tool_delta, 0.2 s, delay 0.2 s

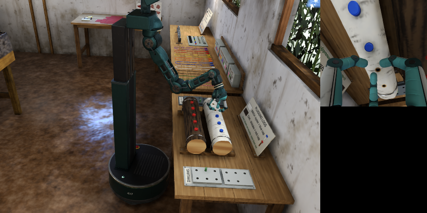R 414 907 1494, 0 100 0, -65 0 76, 36, tips 0 -24 137, 21 12 137, -26 15 142. Base. Camera 1063, 2 51 86, 100 -5 0

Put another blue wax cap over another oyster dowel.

R424559500500500478496t500500500i500500500m505497494 B500500500
